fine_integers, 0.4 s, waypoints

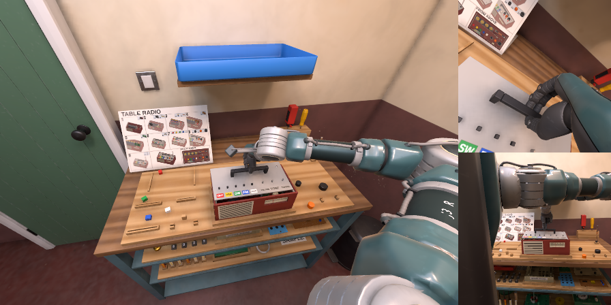R 470 -339 183, 3 -1 -100, 92 -38 3, 9, tips 15 35 124, 24 58 125, 7 59 125, -10 43 56, -22 42 51. Base. Head -31 40. Camera 126 -49 631, 66 -39 -64, -51 -86 0
47030,-33897,18279,25890,17362,342,862,1459,3491,12401,2412,5818,12453,676,5888,12480,-996,4330,5578,-2180,4181,5093,0,0,0,-5324,6943

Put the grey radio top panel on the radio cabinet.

46555,-34160,17620,25915,17347,341,0,1782,6098,11300,2204,4743,12057,569,4645,11895,-1007,4358,5557,-2114,4103,5181,-1,-5,-1,-5323,6943
